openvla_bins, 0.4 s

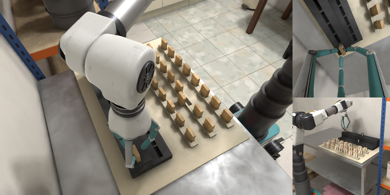R -33 138 501, -1 62 79, 84 43 -33, 32, tips 0 -20 199, 24 14 199, -17 9 199. Base. Camera 1457, -5 -58 -81

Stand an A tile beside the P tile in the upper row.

162 81 151 128 128 128 51 128 127 129 125 126 128 128 128 128 128 128 128
